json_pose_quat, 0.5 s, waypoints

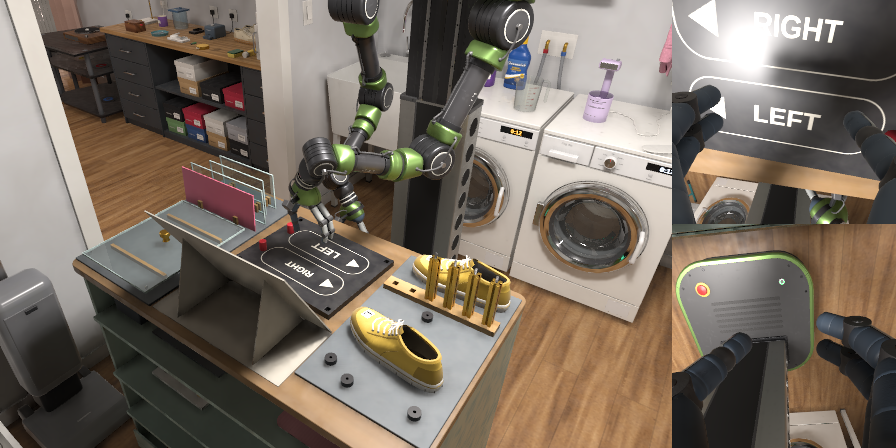R 189 -142 707, 0 0 -100, 0 -100 0, 50, tips 0 -34 146, 12 33 146, -12 33 146. L 529 -47 967, 1 15 -99, -7 -99 -15, 95, tips 0 56 146, 12 -56 147, -12 -56 146. Base. Camera 1422 671 1748, -68 -48 -55, -58 81 0
{"right": {"position": [0.189, -0.142, 0.707], "rotation": [0.002, 1.000, -0.002, -0.001], "gripper": 0.050, "thumb": [0.000, -0.034, 0.146], "index": [0.012, 0.033, 0.146], "middle": [-0.012, 0.033, 0.146]}, "left": {"position": [0.529, -0.047, 0.967], "rotation": [0.077, -0.996, 0.037, -0.001], "gripper": 0.095, "thumb": [0.000, 0.056, 0.146], "index": [0.012, -0.056, 0.147], "middle": [-0.012, -0.056, 0.146]}, "base": [0.000, 0.000, 0.000]}

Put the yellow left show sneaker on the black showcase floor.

{"right": {"rotation": [0.003, 1.000, -0.002, -0.001], "index": [0.012, 0.033, 0.147], "middle": [-0.012, 0.033, 0.147]}, "left": {"position": [0.599, 0.100, 0.987], "rotation": [0.096, -0.963, -0.249, 0.025], "gripper": 0.096, "thumb": [0.000, 0.057, 0.146], "middle": [-0.012, -0.056, 0.147]}}
